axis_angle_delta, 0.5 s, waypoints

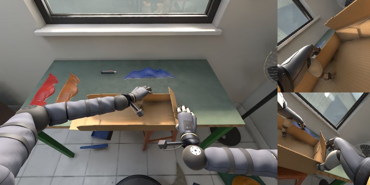R 421 -191 872, 55 -7 -83, 82 -12 56, 72, tips 14 3 125, 19 90 125, 4 90 125, -12 86 122, -27 88 109. L 577 -44 818, 30 -28 -91, -69 60 -41, 90, tips 19 4 124, 21 -99 126, 4 -102 126, -13 -103 122, -27 -101 104. Base. Head 0 50. Camera 124 0 1420, 64 0 -77, 0 -100 0

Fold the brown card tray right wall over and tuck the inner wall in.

right position: 0.9 2.8 -1.9; rotation: -0.33 0.93 0.19 21.2; gripper: 7.3; thumb: 0.1 0.0 0.0; index: 0.2 0.1 0.0; middle: 0.0 0.0 0.0; ring: 0.0 0.0 0.0; little: 0.0 0.0 0.0
left position: -0.4 -0.1 -1.3; rotation: 0.32 -0.52 -0.79 0.9; gripper: 8.8; thumb: -0.1 0.0 0.0; index: 0.3 0.5 0.1; middle: 0.0 0.1 0.0; ring: 0.0 -0.1 0.0; little: 0.0 -0.1 -0.1
base: 0.0 0.0 0.0
